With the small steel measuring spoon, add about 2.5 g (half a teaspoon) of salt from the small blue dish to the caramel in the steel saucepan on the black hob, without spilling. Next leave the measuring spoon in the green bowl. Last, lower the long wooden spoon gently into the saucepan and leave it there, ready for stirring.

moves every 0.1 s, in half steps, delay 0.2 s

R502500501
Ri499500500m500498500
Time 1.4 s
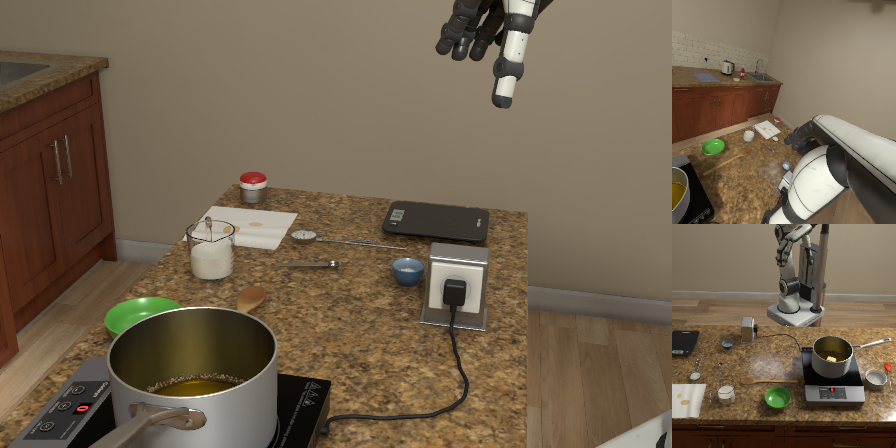C524 R542549483468595505477487596136t521485675i530648677m506649678r482650673l460647646e658550475

Ri497500500m500473498r500485502l500497502
Ri494500500m501437479r501441491l502469509
R501498503i493500499m502423446r502417458l509424494
Rm503446439r503431425l510414454
Rm502478458r502469435l506446436
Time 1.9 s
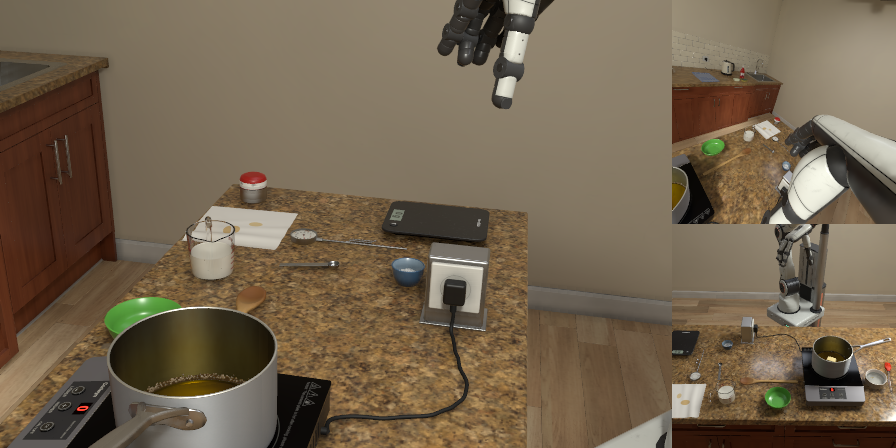C524 R542549483468595505477487596126t521485675i527648677m506616673r482625674l461638650e658550475

Rl501487452
Rm500499491r501500492l499502479
Ri500501500m500500493r501500497l501502491
R500502504500502500500t500506501i500496500
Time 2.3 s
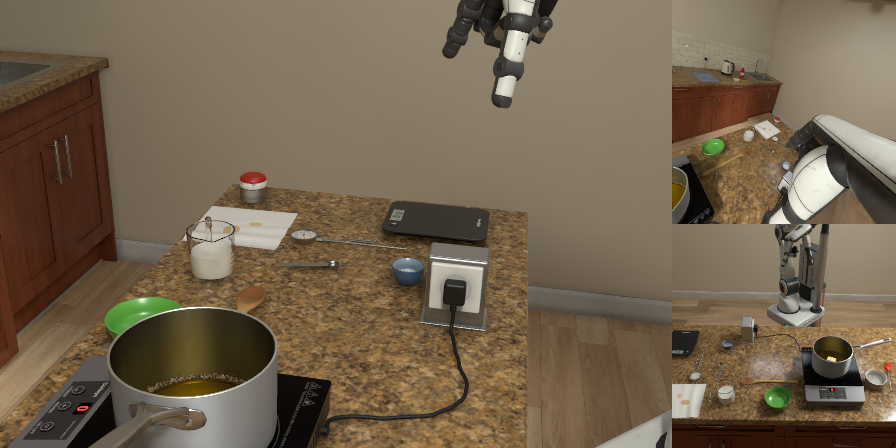C524 R542549483468595505477487596097t521484675i522643678m509562612r485557596l469555591e658550475

R499508513501504498500t500511501i500490500l501500498
R494518523500506496500t500513501i500488500
R487528534501510494500t500513500i500489499
R482540549502514492500t500512500i500488500
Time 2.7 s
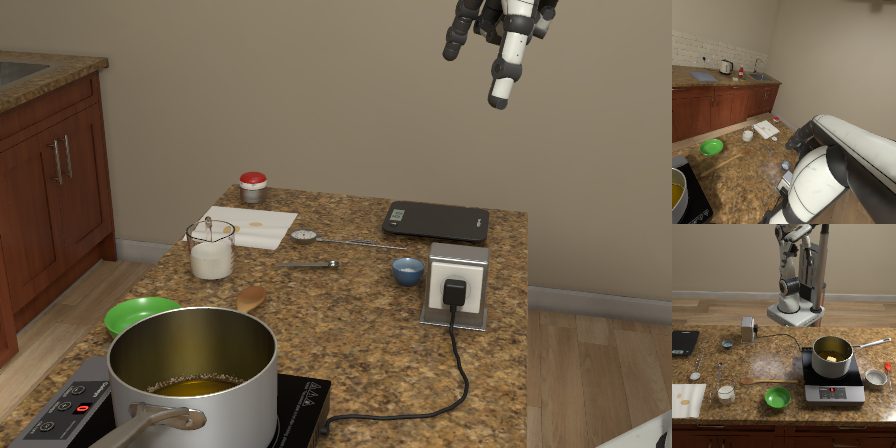C524 R541550484469595506478487597088t522491676i522638678m509562605r486557594l470556585e657550475

R477550560501518487500t500512500i500488500
R476556571501520487500t500513500i500486499
R476562575501520487500t500512500i500488493
R477562578501520487500t500510499i500488485
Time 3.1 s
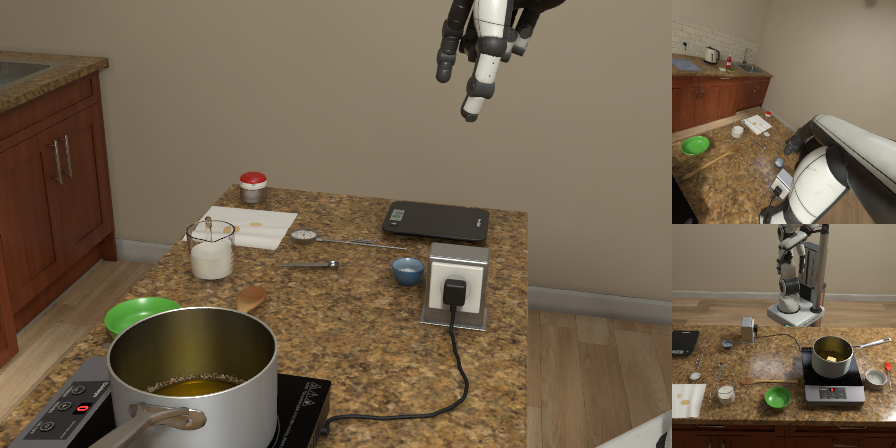C524 R538558494476597509487488598064t522507677i522622678m509562605r486557594l470555585e653549471

R479562578501520487500t500509494i501488481
R481564579501518487500t500510486i502490486
R482562578503516488500t501509484i501497494
R484562578502514490500t500503491i501498499
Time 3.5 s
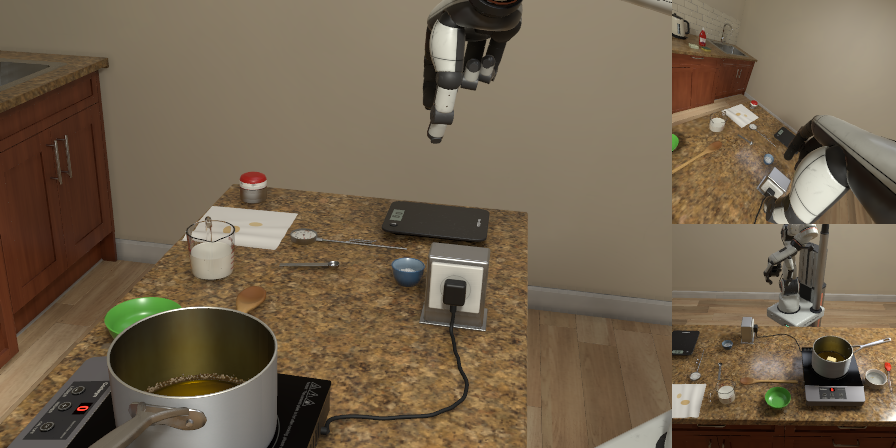C524 R532575513489599510502490599037t522523673i523601660m509562605r486557594l470555585e641547467

R484564578502512492500t501506491i500497500
R483564580502510492500t501504494
R483562580502508492500
R485562579501508494500t500502499
